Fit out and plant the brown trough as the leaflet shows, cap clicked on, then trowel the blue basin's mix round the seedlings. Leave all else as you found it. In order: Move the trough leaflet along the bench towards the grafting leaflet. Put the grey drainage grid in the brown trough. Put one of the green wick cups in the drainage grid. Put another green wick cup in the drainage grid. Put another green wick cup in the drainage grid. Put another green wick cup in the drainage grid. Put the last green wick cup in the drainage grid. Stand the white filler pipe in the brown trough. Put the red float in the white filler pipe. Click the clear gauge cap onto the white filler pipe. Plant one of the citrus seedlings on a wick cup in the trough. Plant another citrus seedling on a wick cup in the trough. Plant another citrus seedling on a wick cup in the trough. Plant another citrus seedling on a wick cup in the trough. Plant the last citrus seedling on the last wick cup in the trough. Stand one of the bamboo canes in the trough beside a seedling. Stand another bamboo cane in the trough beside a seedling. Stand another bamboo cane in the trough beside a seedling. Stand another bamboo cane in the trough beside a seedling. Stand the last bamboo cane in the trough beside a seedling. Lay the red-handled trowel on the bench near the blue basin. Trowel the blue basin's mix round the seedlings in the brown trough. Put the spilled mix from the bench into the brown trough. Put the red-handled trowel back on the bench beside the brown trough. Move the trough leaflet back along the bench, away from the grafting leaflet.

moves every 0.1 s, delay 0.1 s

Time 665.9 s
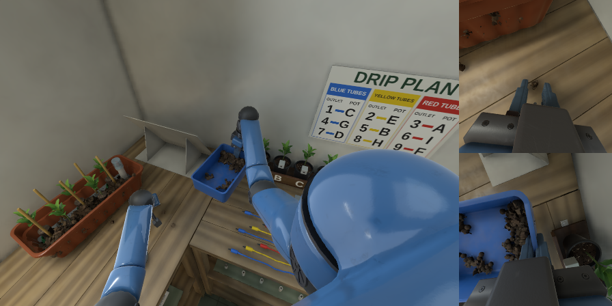C543 R507660421483598507552503586008e525625341 L409691374474586545587501549029e437630269

L496510505
L498506503
hold
L500500499501500500497
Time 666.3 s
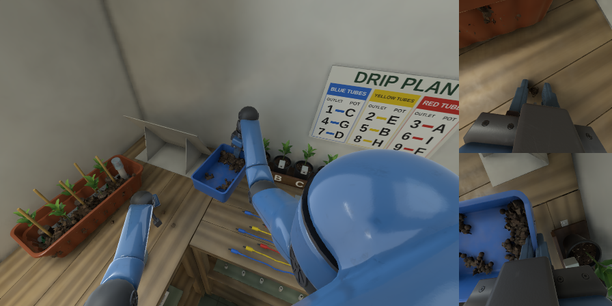C543 R507660421483598507552503586008e525625341 L407695376474586545587501549029e436625273

hold
hold
L500499500499500500497
hold
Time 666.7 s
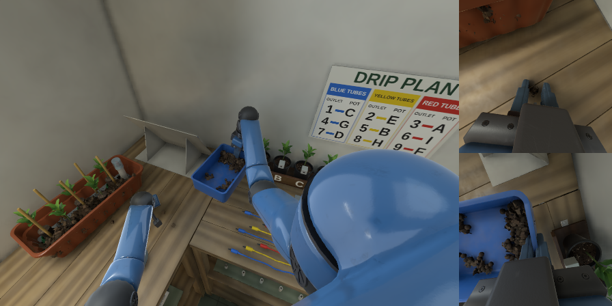C543 R507660421483598507552503586008e525625341 L407696376474585546587500549026e436626273

L500499500500500500497
L500500499
L500500499500500500497
hold
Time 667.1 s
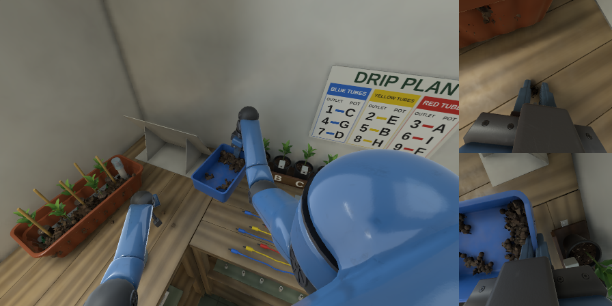C543 R507660421483598507552503586008e525625341 L407696376474586545587500549020e436625273

L500499499500500500497
hold
L500500500500500500497
hold
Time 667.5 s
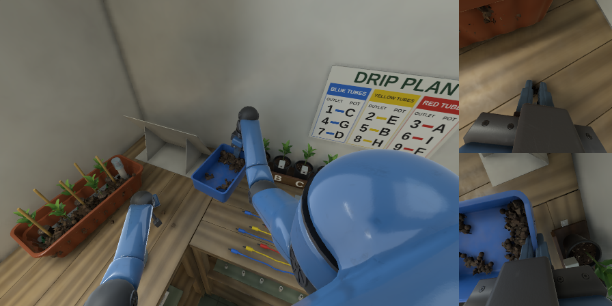C543 R507660421483598507552503586008e525625341 L407696376474586545587501549014e436625273

hold
hold
hold
L500499499
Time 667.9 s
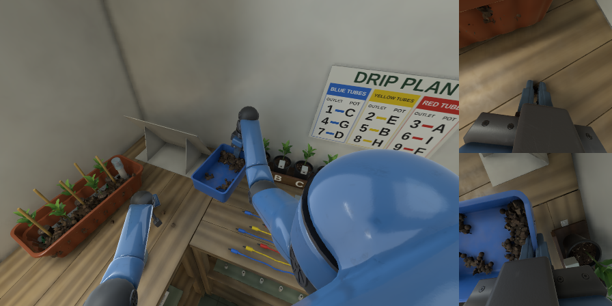C543 R507660421483598507552503586008e525625341 L407696376474586545587501549011e436625273

L500499499501500500503
L500500500501500500503
L500499500500500500503
L500499500500500500503
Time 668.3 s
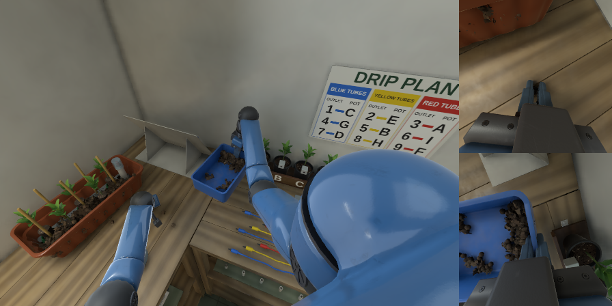C543 R507660421483598507552503586008e525625341 L407696376474585545587500549011e436626273

L500500500500500500497
hold
hold
hold
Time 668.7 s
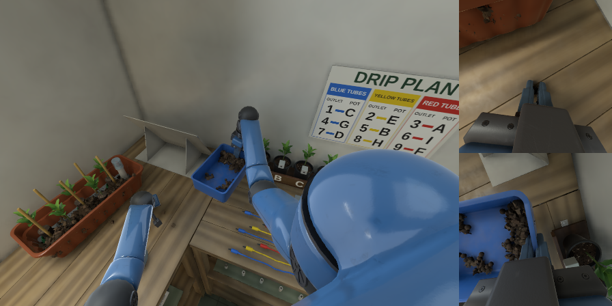C543 R507660421483598507552503586008e525625341 L407696376474585545587500549011e436626273

hold
hold
L500499500500500500503
L500499500500500500503
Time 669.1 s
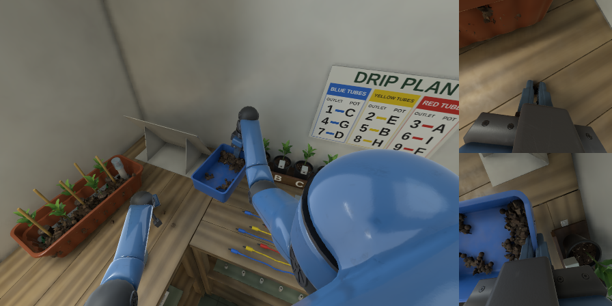C543 R507660421483598507552503586008e525625341 L407696376474585545587500549011e436626273

L500499500500500500503
L500500499500500500503
L500500499500500500497
hold
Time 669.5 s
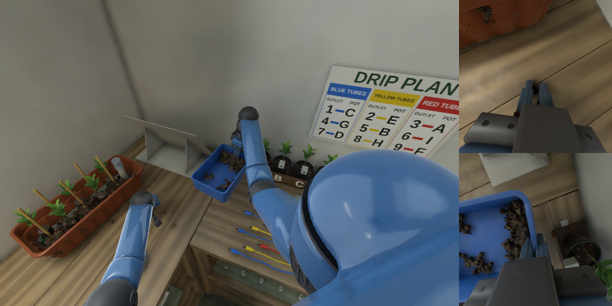C543 R507660421483598507552503586008e525625341 L407696376474585545587500549014e436625273

L499496499
L491478496500497500500
L480460493500494500500
L471456489500491500500
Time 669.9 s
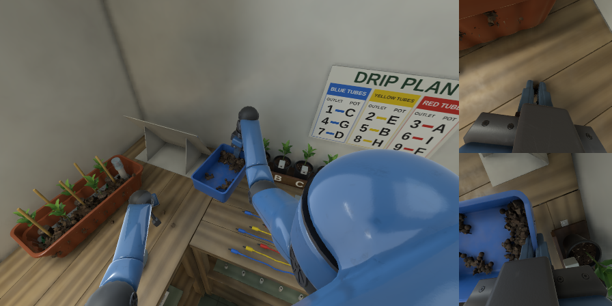C543 R507660421483598507552503586008e525625341 L406692375474586545586500550011e435627271

L464459485500489500500
L459463484499487499500
L456467484499486499503
L454471483500485500500
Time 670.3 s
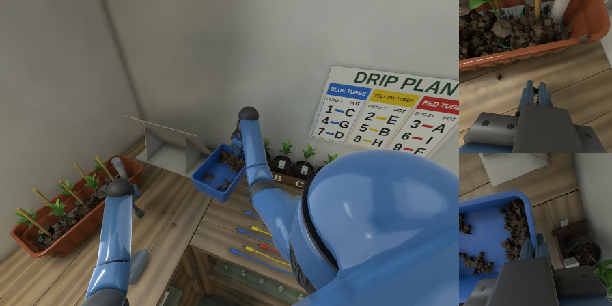C543 R507660421483598507552503586008e525625341 L391674370468586540577500563011e430628269

L452477481500484500500
L450485479499484500500
L451493480499484500497
L462508485500488500500
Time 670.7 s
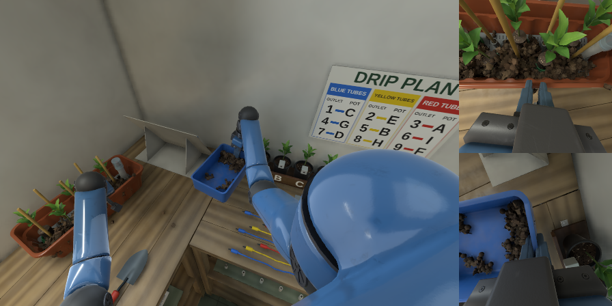C543 R507660421483598507552503586008e525625341 L369664362460586530560500580014e422624270

L477518491500492500500
L490514495
L498504498
hold
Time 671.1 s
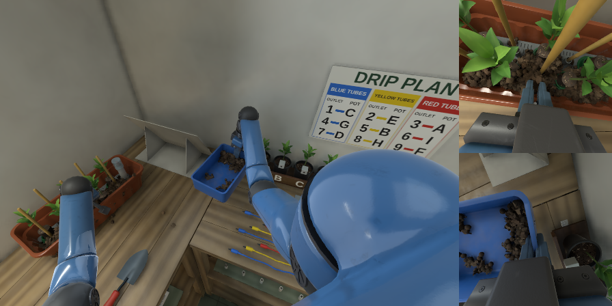C543 R507660421483598507552503586008e525625341 L358669357456587524549500587011e418622271

hold
L500499500500500500503
hold
hold
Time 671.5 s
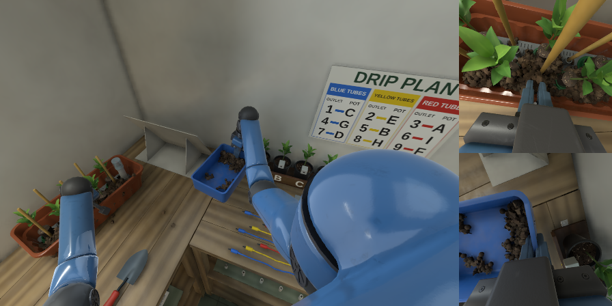C543 R507660421483598507552503586008e525625341 L358669357456587524549500587011e417622271

hold
L501499499500500500497
L500499499500500500497
hold
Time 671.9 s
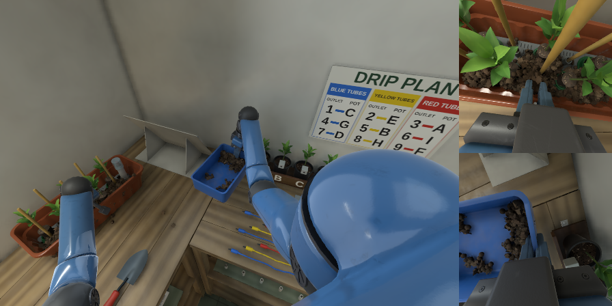C543 R507660421483598507552503586008e525625341 L358669357456587524549500587014e417622270

L500500499500500500497
hold
hold
hold
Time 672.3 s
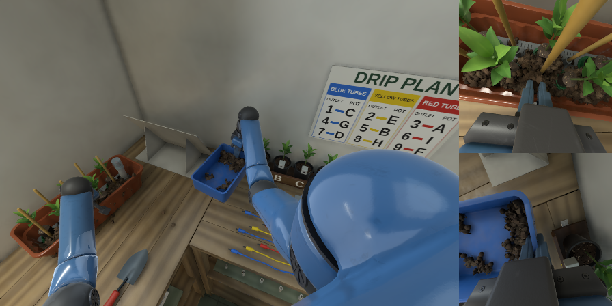C543 R507660421483598507552503586008e525625341 L358669357456587524549500587011e418622270

L500499500500500500517
hold
hold
hold
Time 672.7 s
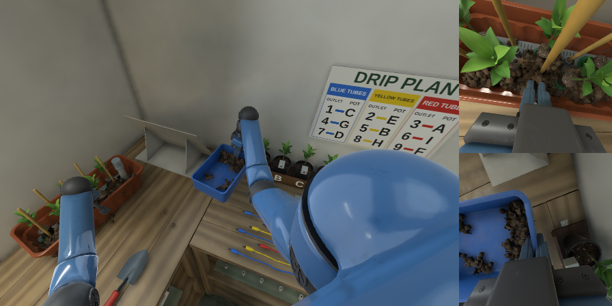C543 R507660421483598507552503586008e525625341 L358669357456587524549500587009e417622271

hold
hold
L502490499
L505472500
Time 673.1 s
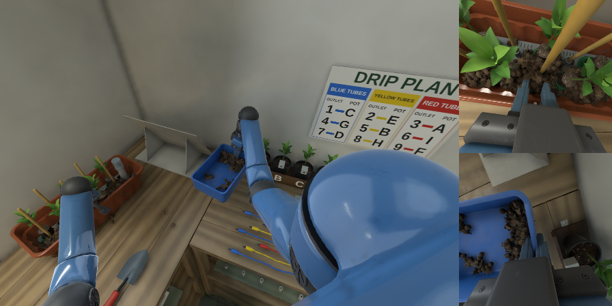C543 R507660421483598507552503586008e525625341 L358669357456587524549500587026e417622271

L516470502500502499500
L534488505499503498503
L546507507499504498500
L549514507499504499500
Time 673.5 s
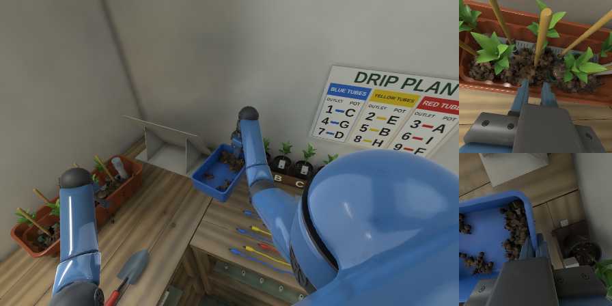C543 R507660421483598507552503586008e525625341 L366660358458587525551500586026e421623271

L549516507499504499500
L548517507499504498500
L547518507499504498500
L547519506499504498500
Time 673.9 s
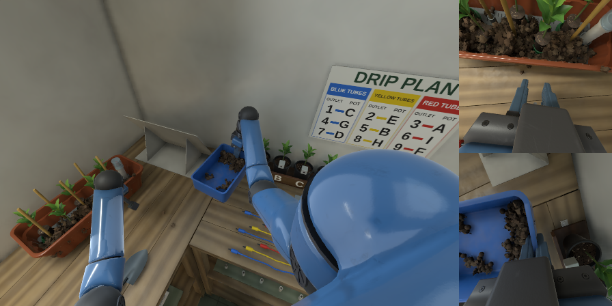C543 R507660421483598507552503586008e525625341 L387667362462589526556500583029e430627270

L547520506499504498500
L546521507499504498500
L545522507499504498500
L544523506499504498500
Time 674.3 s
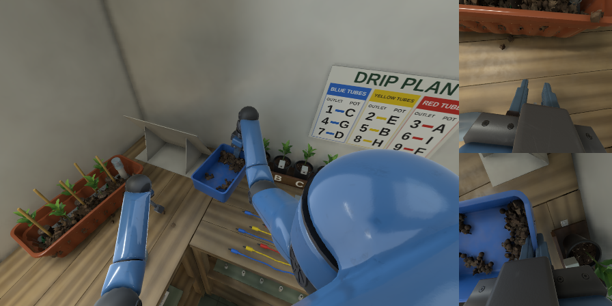C543 R507660421483598507552503586008e525625341 L408676365466590527561500579029e439629270

L536524505499504498500
L522524504499503499500
L509522504
L501517504
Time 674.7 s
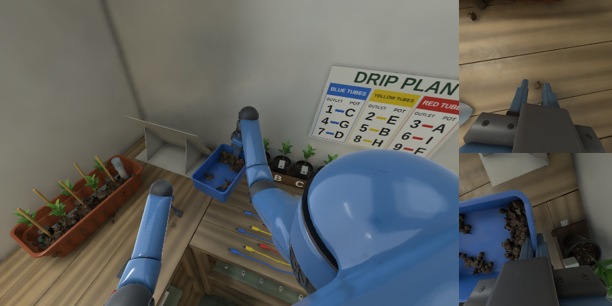C543 R507660421483598507552503586008e525625341 L423687367469591526565500576029e445628272

L496513503
L495512504
L496509503
L498504501
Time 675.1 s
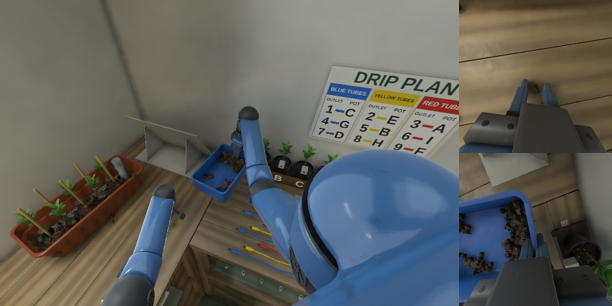C543 R507660421483598507552503586008e525625341 L423695369469591527565500576029e445624275

hold
hold
L501499499500500500497
L500499499500500500496
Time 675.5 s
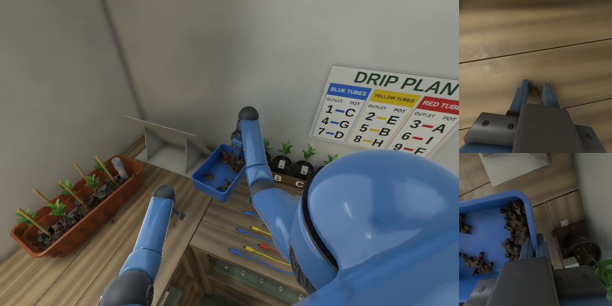C543 R507660421483598507552503586008e525625341 L422696370469591527566500576029e444623276

hold
hold
L500500499500500500497
hold
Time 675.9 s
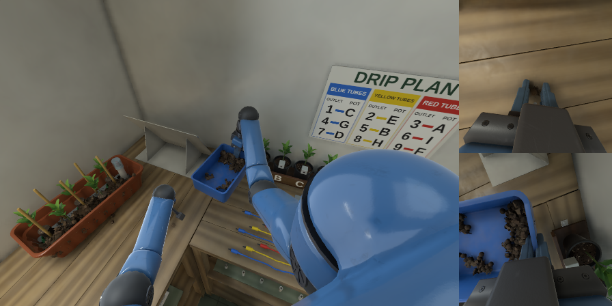C543 R507660421483598507552503586008e525625341 L422696369469591527566500576025e444623276

L501499500500500500497
hold
L500499500500500500497
hold
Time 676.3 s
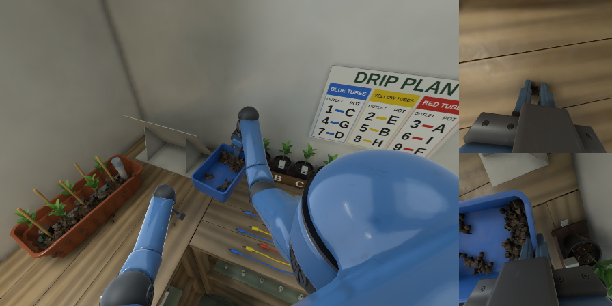C543 R507660421483598507552503586008e525625341 L423696370469591527566500576018e444623276

L500499499500500500497
hold
L500500499500500500497
hold
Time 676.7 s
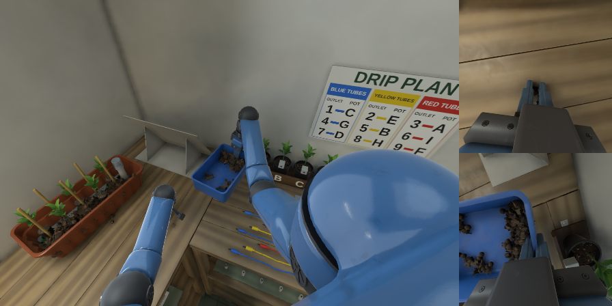C543 R507660421483598507552503586008e525625341 L422696369469591526566500576012e444623276

hold
hold
hold
hold
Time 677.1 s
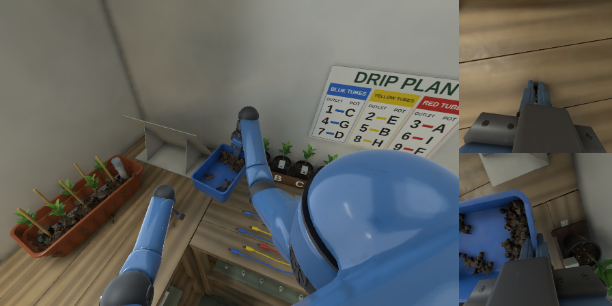C543 R507660421483598507552503586008e525625341 L422696369469591526566500576009e444623276

hold
hold
hold
hold
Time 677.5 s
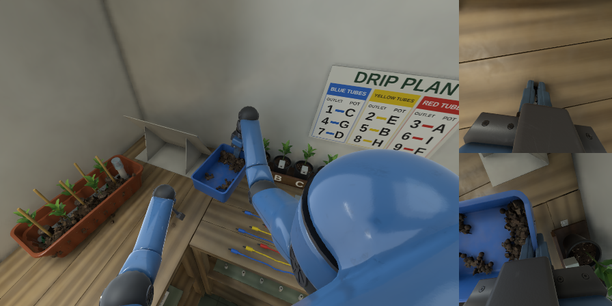C543 R507660421483598507552503586008e525625341 L422696369469591526566500576009e444623276

hold
hold
hold
hold
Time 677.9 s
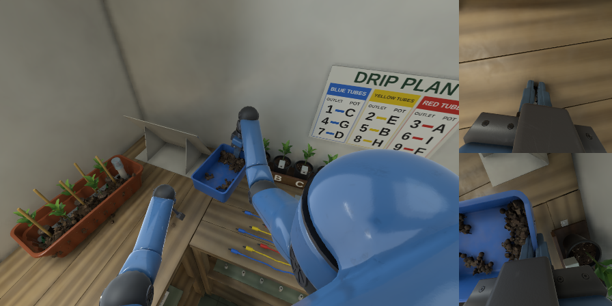C543 R507660421483598507552503586008e525625341 L422696369469591526566500576009e444623276

hold
hold
hold
hold
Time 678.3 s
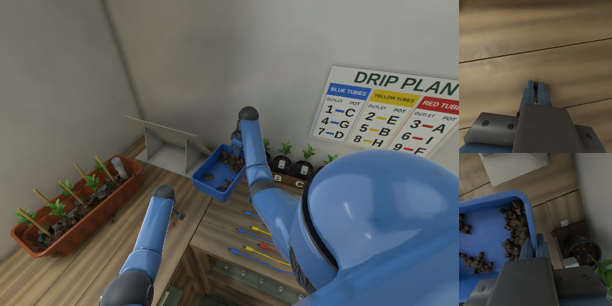C543 R507660421483598507552503586008e525625341 L422696369469591526566500576009e444623276

hold
L486483493501499500500
L471468486501498501500
L463466481501497501500
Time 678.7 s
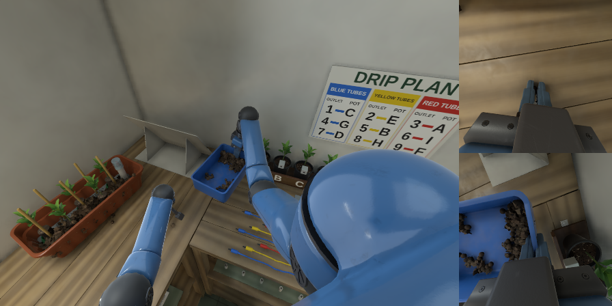C543 R507660421483598506552503586008e525625341 L420693368469591527565500576009e443625274

L460470479501497501500
L457473478501497501500
L456475478501496501500
L456477477501496502500
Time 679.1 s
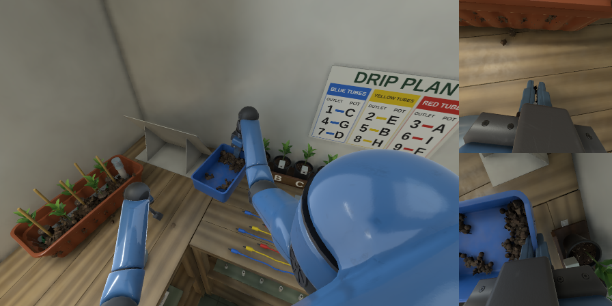C543 R507660421483598507552503586008e525625341 L403679360467590527562499579009e437633266

L456479476500497502500
L456481476500497501500
L455483476501496501500
L454484475501496502500
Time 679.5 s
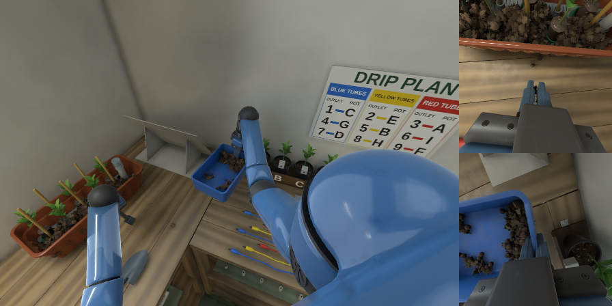C543 R507660421483598507552503586008e525625341 L383670350464589526558500582009e429635260

L454486475501497502500
L455489475501497502500
L454492474501496502500
L451496479501496502500
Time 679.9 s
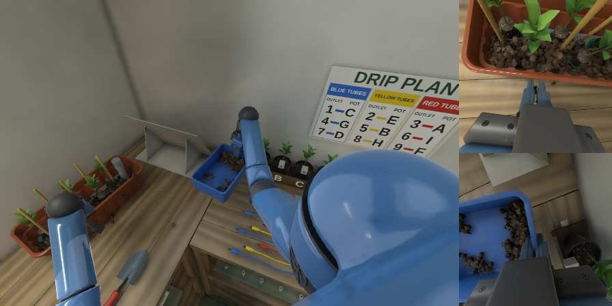C543 R507660421483598507552503586008e525625341 L362664339460588526554499584009e422636256

L453501486501496502500
L471512493
L490521498
L499515500
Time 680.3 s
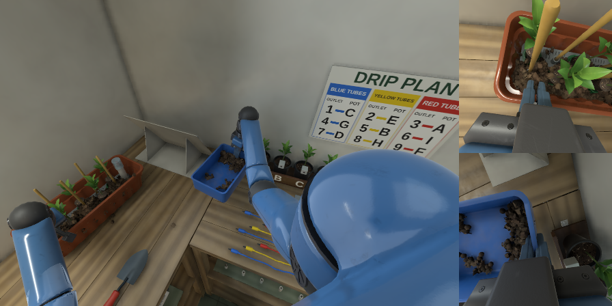C543 R507660421483598507552503586008e525625341 L344666332457587525549499587009e414634254

L501505499
hold
hold
hold
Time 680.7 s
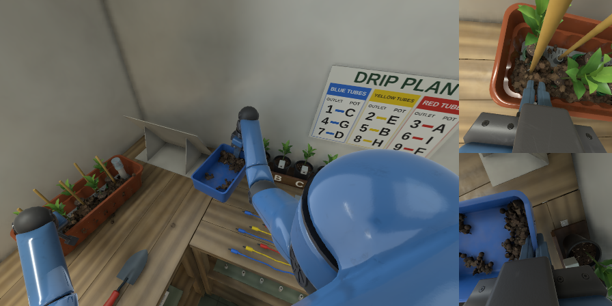C543 R507660421483598507552503586008e525625341 L343670332457587525549500587009e414635254

hold
hold
L501499500
hold
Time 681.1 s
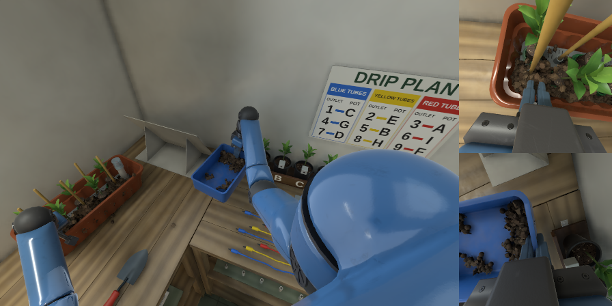C543 R507660421483598507552503586008e525625341 L344670332457587525549500587009e415635254

hold
hold
hold
hold
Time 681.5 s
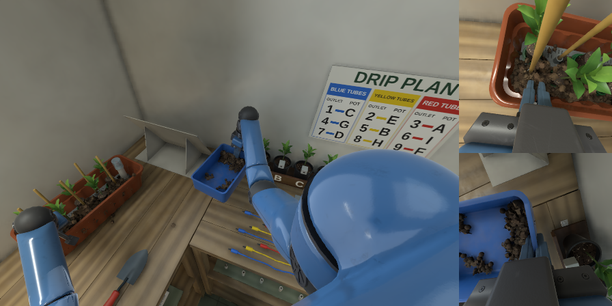C543 R507660421483598507552503586008e525625341 L344670332457587525549500587009e414635254

hold
hold
hold
hold
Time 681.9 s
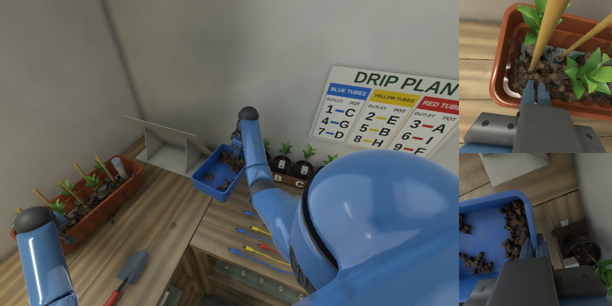C543 R507660421483598507552503586008e525625341 L344670332457587525549500587009e414635254

L500499499500499500517
hold
L500500500
hold
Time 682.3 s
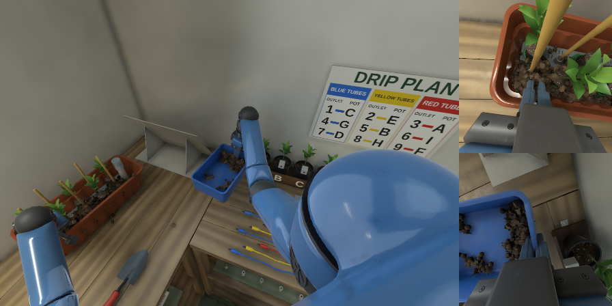C543 R507660421483598507552503586008e525625341 L344670332457587524548500587009e415635254

hold
hold
hold
hold
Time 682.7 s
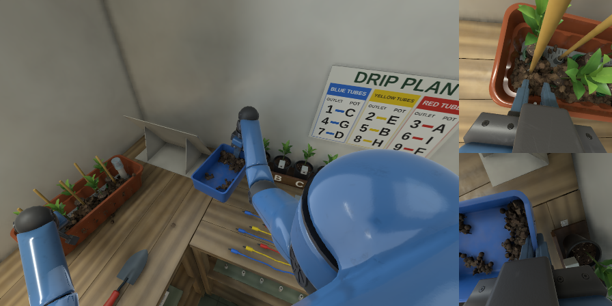C543 R507660421483598507552503586008e525625341 L344670332457587524548500588026e414634254

L501491499
L503470500
L513459501499499499500
L533471504497498495500
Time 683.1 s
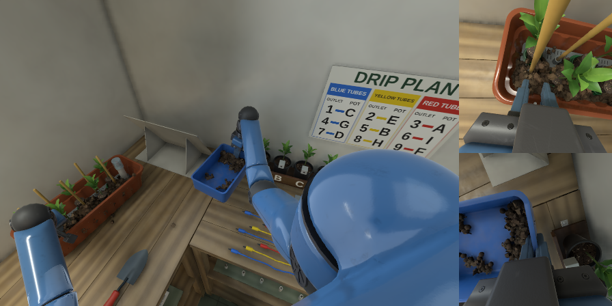C543 R507660421483598507552503586008e525625341 L344664332457587524548500588026e414634255

L549487508496498493503
L554496512495498492500
L554501513495497492500
L554505513496497492500
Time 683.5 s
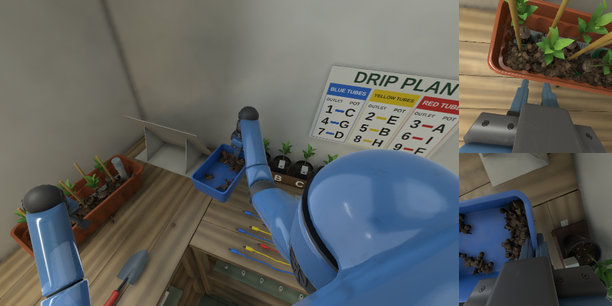C543 R507660421483598507552503586008e525625341 L363656336464591519546500589029e419633260

L553508513496498492500
L553510513496498492500
L553512512497498492500
L552515512497498492500
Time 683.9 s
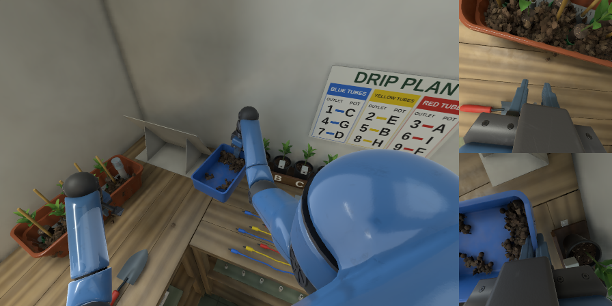C543 R507660421483598507552503586008e525625341 L387659342474596511542500591029e427631265

L550518512497498493500
L549521511497498493500
L549523511497498492500
L548524511498498492500
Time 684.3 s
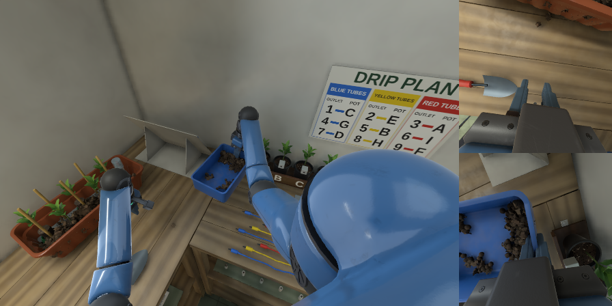C543 R507660421483598507552503586008e525625341 L409668347484599506539501592029e434630268

L546526510498498493500
L545529510498498493500
L539530509498498494500
L527531506499499496500
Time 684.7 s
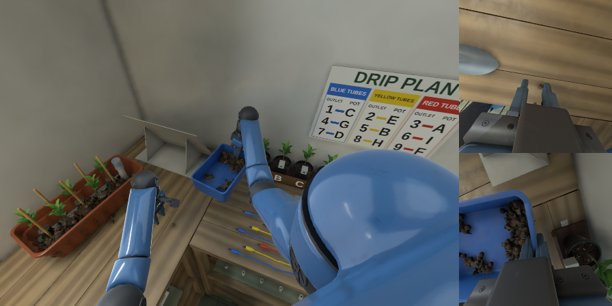C543 R507660421483598507552503586008e525625341 L430680352495600501536501593029e441628272

L514528503500500497500
L505521501
L500516500
L499515499
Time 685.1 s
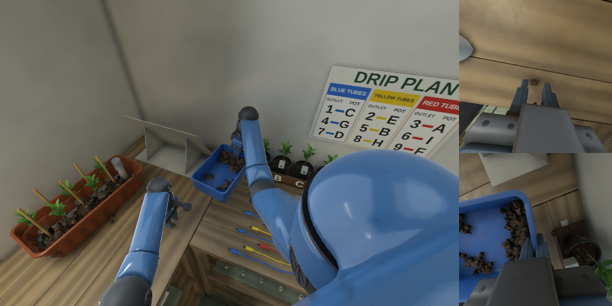C543 R507660421483598507552503586008e525625341 L438692354500600500535501594029e443625274

L500512499
L500506500
hold
hold
